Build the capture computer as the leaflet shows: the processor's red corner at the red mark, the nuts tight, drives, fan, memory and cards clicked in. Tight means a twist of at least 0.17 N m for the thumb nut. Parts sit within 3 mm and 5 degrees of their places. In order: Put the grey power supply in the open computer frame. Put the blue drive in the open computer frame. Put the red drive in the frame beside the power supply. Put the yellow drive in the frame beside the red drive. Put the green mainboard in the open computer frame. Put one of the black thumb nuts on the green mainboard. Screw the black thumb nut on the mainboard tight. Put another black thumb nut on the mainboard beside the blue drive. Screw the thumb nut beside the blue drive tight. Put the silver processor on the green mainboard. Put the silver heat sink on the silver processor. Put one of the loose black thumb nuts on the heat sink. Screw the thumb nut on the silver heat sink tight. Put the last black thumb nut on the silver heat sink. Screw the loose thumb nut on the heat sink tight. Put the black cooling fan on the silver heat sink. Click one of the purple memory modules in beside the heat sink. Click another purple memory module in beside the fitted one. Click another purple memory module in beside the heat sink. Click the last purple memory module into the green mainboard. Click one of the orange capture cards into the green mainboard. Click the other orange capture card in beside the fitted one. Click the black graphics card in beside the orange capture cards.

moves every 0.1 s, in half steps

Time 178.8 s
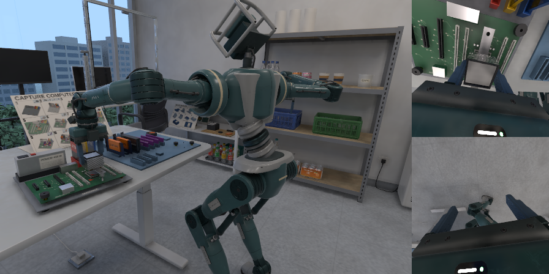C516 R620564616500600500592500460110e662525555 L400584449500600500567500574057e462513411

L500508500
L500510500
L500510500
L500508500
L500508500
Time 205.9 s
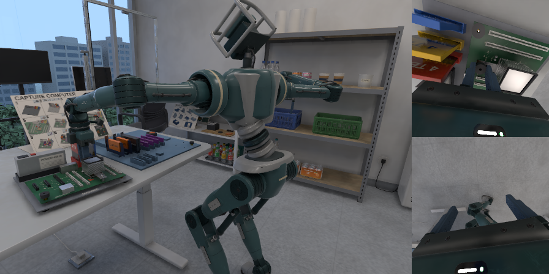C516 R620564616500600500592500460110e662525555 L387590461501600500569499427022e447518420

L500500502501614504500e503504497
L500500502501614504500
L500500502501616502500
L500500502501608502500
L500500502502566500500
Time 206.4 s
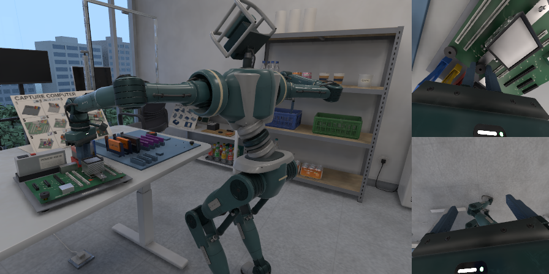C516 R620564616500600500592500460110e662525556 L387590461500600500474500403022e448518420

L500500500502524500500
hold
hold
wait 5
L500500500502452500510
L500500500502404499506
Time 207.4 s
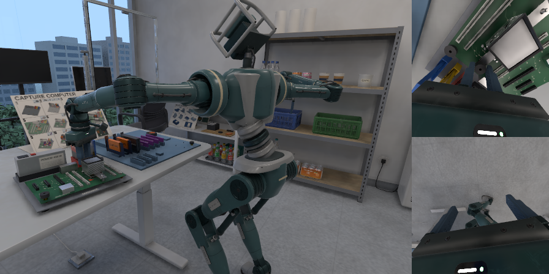C516 R620564616500600500592500460110e662525555 L387590461500600500495500400030e448518420

L500500498502384499500e503504497
L500498500500386498500
L500498500500384498500
L500502500500384498500
L500500500500384500500
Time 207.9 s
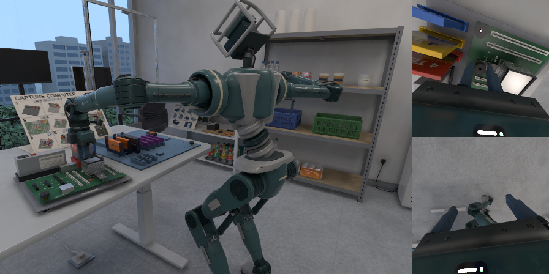C516 R620564616500600500592500460110e662525555 L387590461500600501586501449028e448518420

L500500500500384498500
L500500500500386498500
L500500502500386498500e500508498
L500500500500386498500
L500500500500384498500
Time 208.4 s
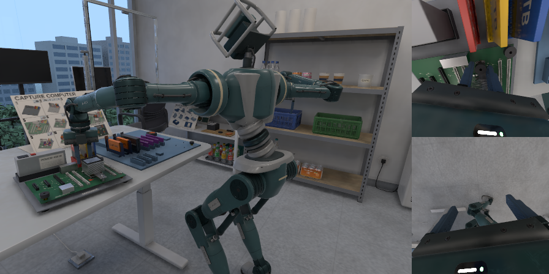C516 R620564616500600500592500460110e662525555 L387590461500600501585500553028e448518420

L500500500499384498500
L500500500500384498500
L500500500500384498500
L500500500500386498500
L500500500500386498500
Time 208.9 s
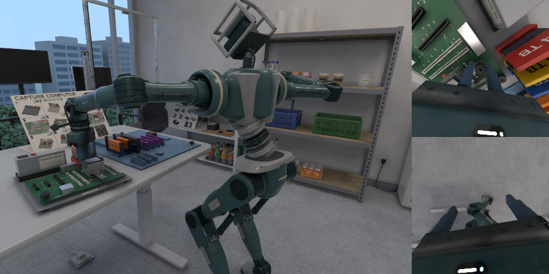C516 R620564616500600500592500460110e662525555 L387590461500600501491499600028e448517420

L500500500500386500500
L500500500500386500500e503506497
L500500500500384498500
L500500500500384498500
L500500500500384498500
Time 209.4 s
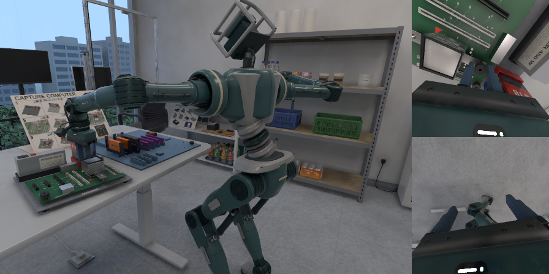C516 R620564616500600500592500460110e662525555 L387590461500600501408500538028e448518420

L500500500500386500500
L500500500500384500500
L500500500500384498500
L500500498500392498500
L500500500500432500500
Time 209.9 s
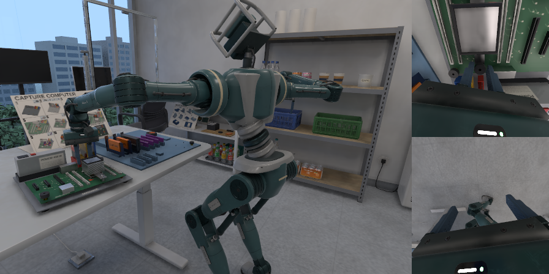C516 R620564616500600500592500460110e662525555 L387590461500600501419500441028e448517420

L500500500500478500500
hold
hold
L500500500500550500472
L500500500500598502500e500508498
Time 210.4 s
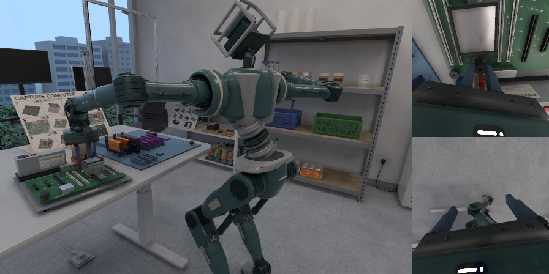C516 R620564616500600500592500460110e662525555 L387590461500600501409501459023e448517420

L500500500500614502500
L500500500500614502500
L500500500500614502500
L500500500500616502500
L500500500501616502500
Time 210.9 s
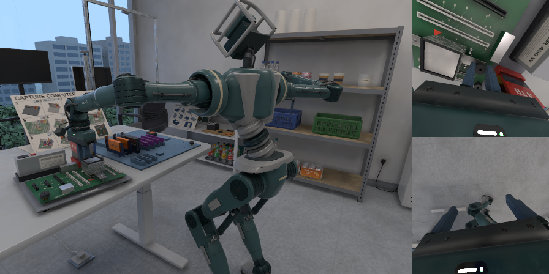C516 R620564616500600500592500460110e662525555 L387590461500600500421500562022e448517420

L500500500501616502500
L500500500501616502500
L500500500501616502500e503506497
L500500500501616502500
L500500500500616502500
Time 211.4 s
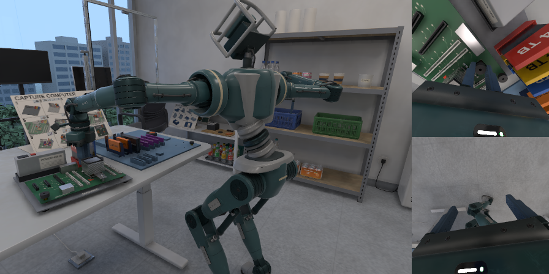C516 R620564616500600500592500460110e662525555 L387590461500600501519499598022e448518420

L500500500500616502500
L500500498500614502500
L500500498500614502500
L500500498500616502500
L500500498501616502500
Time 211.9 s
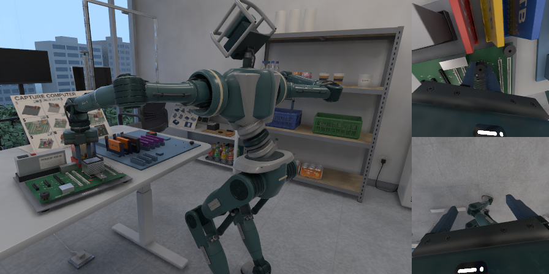C516 R620564616500600500592500460110e662525555 L387590461501600500592499539022e447517420

L500500498501616502500e503506497
L500500498500616502500
L500500498499614504500
L500500498499616504500
L499500498500616502500
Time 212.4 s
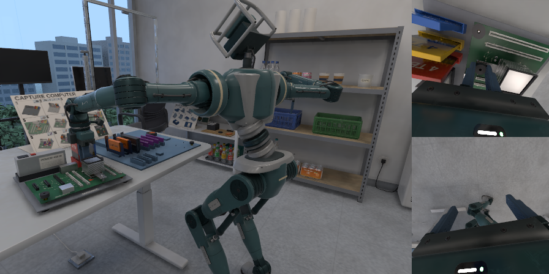C516 R620564616500600500592500460110e662526556 L387590461501600501569500427022e448518420

L499500498500616502500
L498500500501614502500
L498500500501616502500
L498500500501608502500e503504497
L498500500501568502500
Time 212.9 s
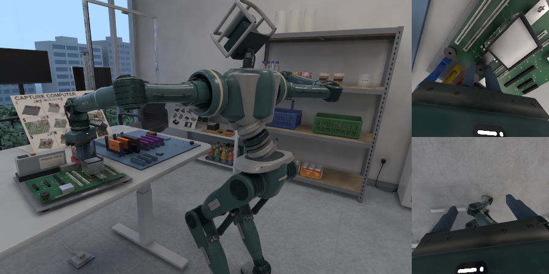C516 R620564616500600500592500460110e662525556 L387590461501600500474500403022e447518420

hold
hold
L498500500501500502500
hold
L498500500501492502510
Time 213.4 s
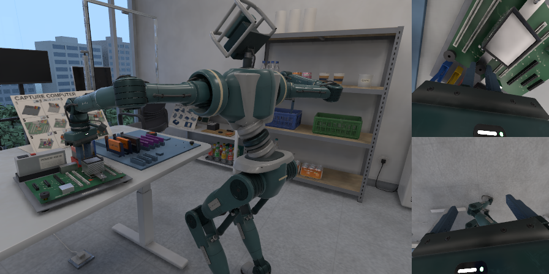C516 R620564616500600500592500460110e662525555 L387590461500600500470500405022e448518420

L498500500502450500506
L500500500500406500500
L502500500500388500500
L500500500500388498500
L500500500500384498500
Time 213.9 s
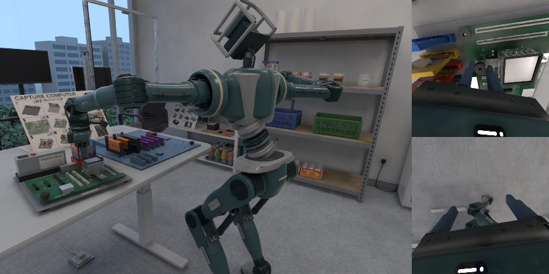C516 R620564616500600500592500460110e662525555 L387590461500600501556500417028e448518420

L500500502500384498500e500508498
L500500502500384500500
L500500500500384500500
L502500499500384498500
L500500500500386498500
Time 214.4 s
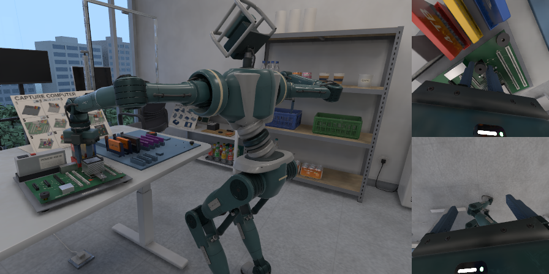C516 R620564616500600500592500460110e662525555 L387590461500600501599500513028e448518420

L500500500500384498500
L500500502500386498500
L500500500500386498500
L500500500500386498500
L500500500500384500500e503506497
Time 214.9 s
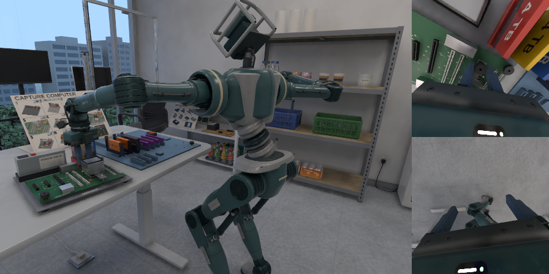C516 R620564616500600500592500460110e662525555 L387590461500600501545499589028e448517420

L500500500500384500500
L500500500500386498500
L500500500500384498500
L500500500500386498500
L500500500500386498500
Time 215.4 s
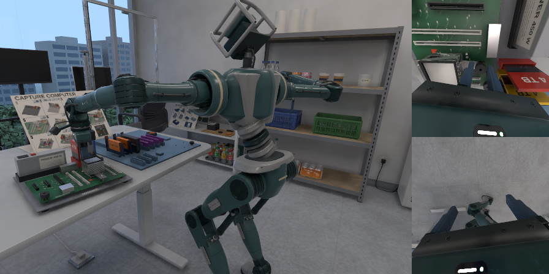C516 R620564616500600500592500460110e662525555 L387590461500600501432500574028e448518420

L500500500500384500500
L500500500500384500500
L500500500500386498500
L500500500500386498500e500506498
L500500500500384500500
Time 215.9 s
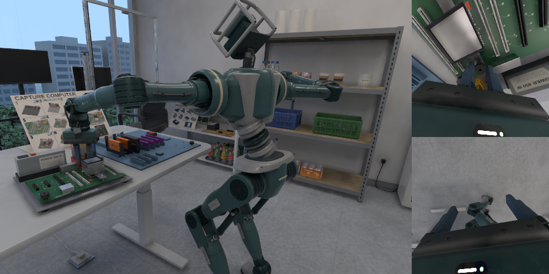C516 R620564616500600500592500460110e662525555 L387590461500600501404500474028e448517420

L500500500500392500500
L500500500500434500500
L500500500500478500500
hold
hold
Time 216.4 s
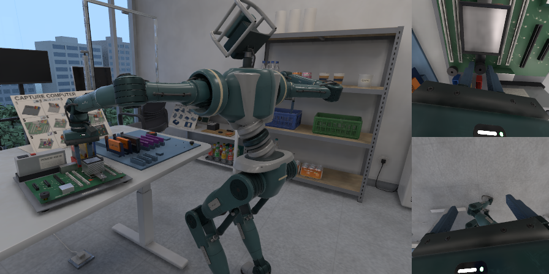C516 R620564616500600500592500460110e662525555 L387590461500600501422500438028e448517420

L500500500500546500472
L500500500500590500500
L500500500500606502500
L500500500500608502500
L500500500500608502500
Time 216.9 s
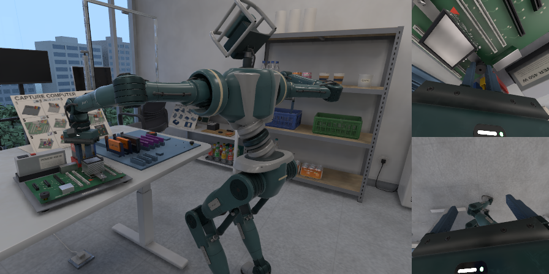C516 R620564616500600500592500460110e662525555 L387590461500600501401500517022e448517420

L500500500500606502500
L500500500500606502500e503508497
L500500500500608502500
L500500500501610502500
L500500500501608502500
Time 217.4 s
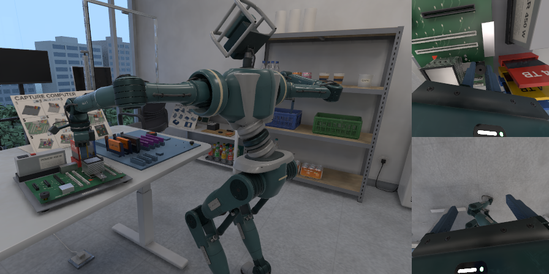C516 R620564616500600500592500460110e662525555 L387590461500600500453500588022e448518420

L500500500501608502500
L500500500501608502500
L500500500500606502500
L500500500500606502500
L500500498500606502500
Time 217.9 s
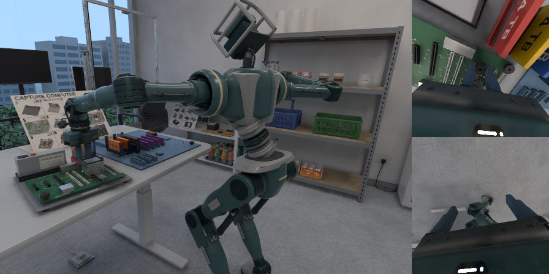C516 R620564616500600500592500460110e662525555 L387590461500600500558499581022e447517420

L500500498500608502500e503506497
L500500498500608502500
L500500498500608502500
L500500498500608502500
L500500498500606502500
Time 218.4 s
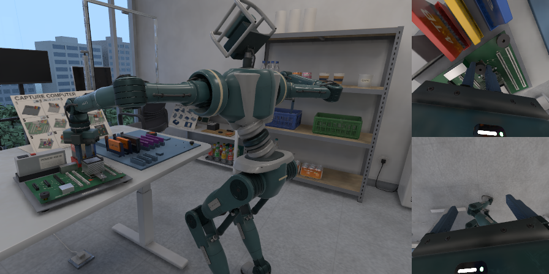C516 R620564616500600500592500460110e662525555 L387590461501600500600499493022e448518420

L500500498501606502500
L500500498501608502500
L499500498500608502500
L499500498499602504500
L500500500500464500500
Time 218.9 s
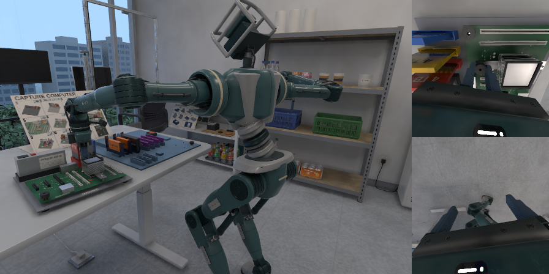C516 R620564616500600500592500460110e662525555 L387590461501600500559500419022e447518420

hold
hold
hold
hold
L500500500500520500500
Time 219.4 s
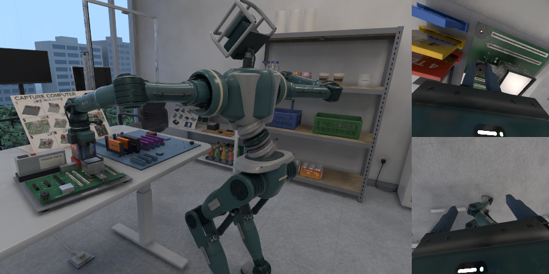C516 R620564616500600500592500460110e662525555 L387590461501600501581500441022e447517420

L500500500500540500500
L500500500500548500500
L500500500500546500500
L500500500500528500500
L500500500500510500500
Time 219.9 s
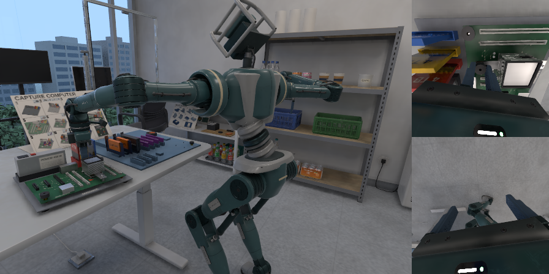C516 R620564616500600500592500460110e662525555 L387590461501600500556500417022e447517420

hold
hold
L500500500500516500500
L500500500502530500500
L500500500502522500500
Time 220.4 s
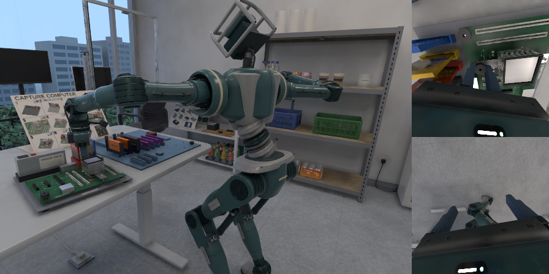C516 R620564616500600500592500460110e662525555 L387590461501600501545500411022e447517420

hold
L500500500500504500500
hold
hold
L500500500500500500520
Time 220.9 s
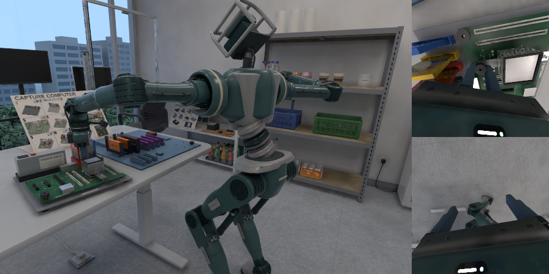C516 R620564616500600500592500460110e662525555 L387590461501600501543500410022e447517420

hold
hold
L500496500
L503472505
L504444511500498500500
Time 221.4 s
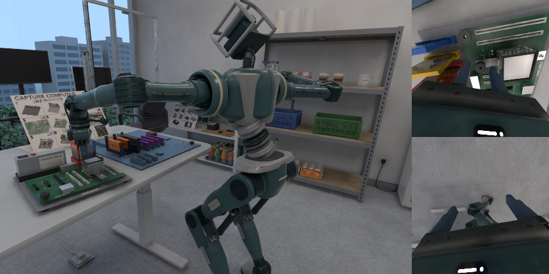C516 R620564616500600500592500460110e662525555 L387586462501600501544500410042e448517420

L505422515e505504495
L506418518
L510432527500498500500
L516456539500496498500
L523478561500492498500
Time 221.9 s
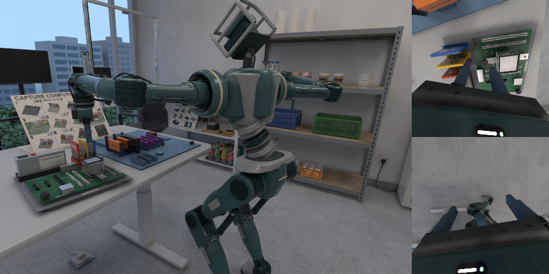C516 R620564616500600500592500460110e662525555 L390569470501600501547500411042e447518420

L534496584500490500500
L546508599498486500500
L556514610500484500500
L562516613500482500500
L568516611500480498500
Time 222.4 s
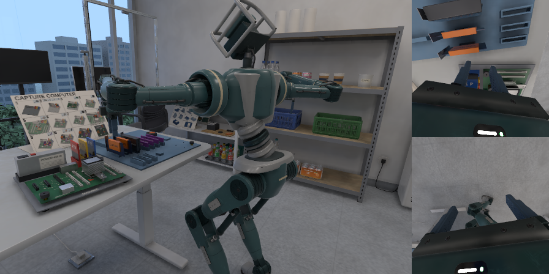C516 R620564616500600500592500460110e662525556 L403571495501600500557500418042e438522429

L574516604500478498500
L581516601500476500500
L584516596500476500500e459520568
L589518593500476498500e462518575
L592520588502478499500e467524580
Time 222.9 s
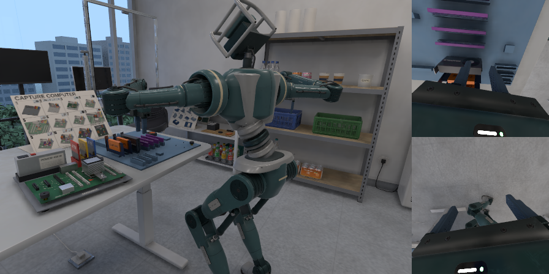C516 R620564616500600500592500460110e662526556 L425576523501600500574500432042e427528448

L598524581500478500500e473534590
Re500496500 L601526575500478500500e477534597
L605528570500478498500
L608528565500480498500
L606524558500482500500
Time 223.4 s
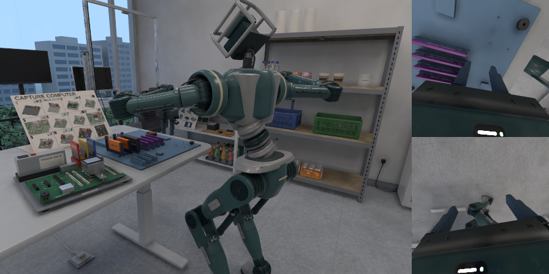C516 R620564616500600500592500460110e662525555 L453583543500600500585500448042e422538476

L600524548500484500500
L593522540500486498500
L581520531500490498500
L568516526500492500500
L555512519500494500500
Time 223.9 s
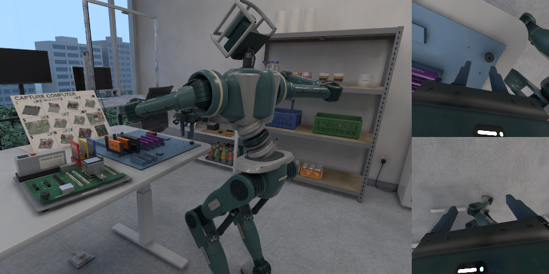C516 R620564616500600500592500460110e662525555 L479589554500600500591500459042e427546500

L542510514
L523506507502498499500
hold
hold
hold
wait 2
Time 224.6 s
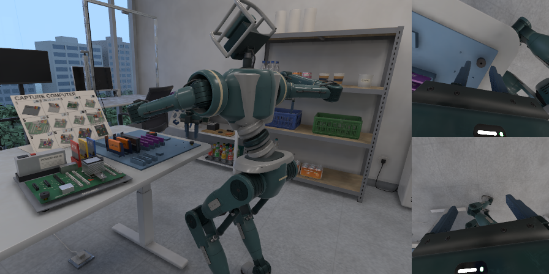C516 R620564616500600500592500460110e662525555 L483590555500600501592500460042e429548505

hold
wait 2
L502518499498502501500
L505536497
L502540499
L500530500
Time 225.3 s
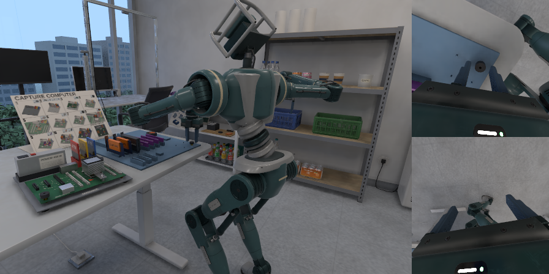C516 R620564616500600500592500460110e662525555 L484597555500600499591500459042e430551504

L500516500
hold
hold
L500500500
L500500500500500500460
L500500500500500500460
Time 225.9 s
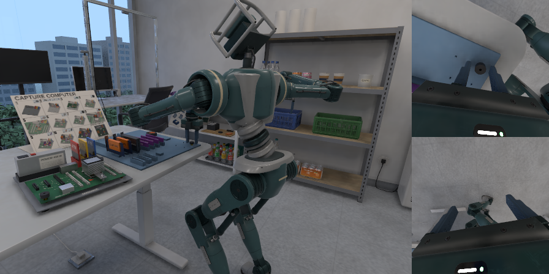C516 R620564616500600500592500460110e662525555 L484598555500600500591500459037e430552504

L500500500500500500463
hold
hold
hold
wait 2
L500480500
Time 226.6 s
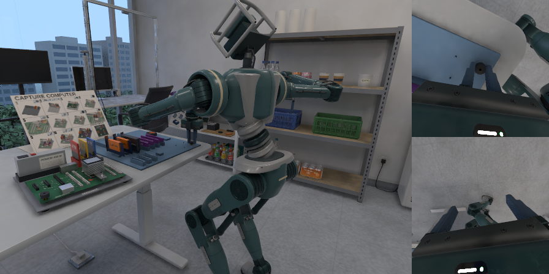C516 R620564616500600500592500460110e662525555 L484598555500600499591500459023e430552504

L498458500
L491446496500496500500e489468502
L481446492500492500500e483452494
L460454485500484500500e476444472
L440466476500472500500e473458442
